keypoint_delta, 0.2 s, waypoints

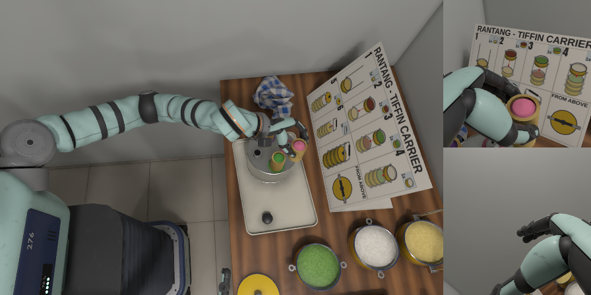R 21 439 -39, 46 -10 88, 88 -5 -47, 81, tips 13 -10 103, 18 89 104, 3 90 105. L 148 657 268, 52 71 -47, -67 -1 -74, 32, tips 12 -16 104, 18 -60 105, 3 -61 105. Base. Camera 1707, -6 92 38, 100 7 0

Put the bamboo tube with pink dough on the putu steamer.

R500500501500500499500500499 L497522535515500513494499492t501489498i500508498m500504499 B500500500
